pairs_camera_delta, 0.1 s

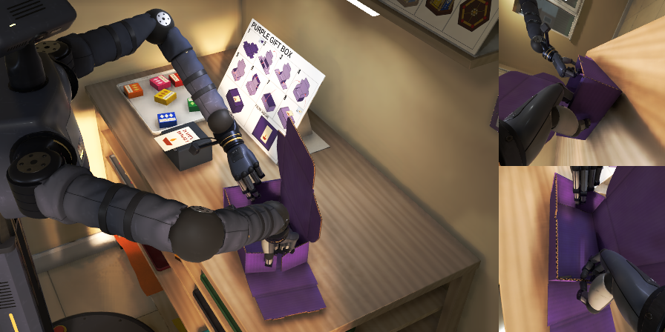R 51 232 1550, -9 87 48, 33 -43 84, 0, tips 14 37 105, 20 52 102, 7 45 62, -10 43 56, -22 42 50. L 13 77 1731, 49 80 35, -8 -36 93, 7, tips 15 -32 125, 24 -53 125, 6 -53 125, -10 -43 56, -21 -41 53. Base. Camera 1178, 0 -79 -62

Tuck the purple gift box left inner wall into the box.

R: position x=+0 y=+12 z=+6 rotation rx=-0.8 ry=-1.0 rz=+1.0 thumb thumb_x=+7 thumb_y=+22 thumb_z=-14 index index_x=+2 index_y=-13 index_z=-6 middle middle_x=+0 middle_y=+0 middle_z=+1 ring ring_x=+0 ring_y=-1 ring_z=+0 little little_x=+0 little_y=+0 little_z=+1 | L: position x=+2 y=+8 z=+7 rotation rx=-1.1 ry=+0.5 rz=+0.2 grip=-7 thumb thumb_x=+0 thumb_y=-11 thumb_z=-3 index index_x=-2 index_y=+5 index_z=-2 middle middle_x=+0 middle_y=+3 middle_z=-2 ring ring_x=+0 ring_y=+0 ring_z=-1 little little_x=+0 little_y=-1 little_z=-2 | base forward=+0 left=+0 turn_left=+0.0
